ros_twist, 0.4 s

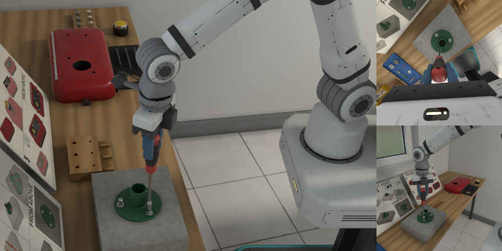R 534 168 276, 1 0 -100, -44 -90 0, 31. Base. Camera 573 1061 1065, -10 -77 -63, -100 6 7

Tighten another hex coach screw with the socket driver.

twist: {linear: {x: 0.000, y: -0.001, z: 0.000}, angular: {x: -0.01, y: 0.00, z: 2.19}}
gripper: {position: 0.000}
cmd_vel: {linear: {x: 0.000, y: 0.000}, angular: {z: 0.000}}
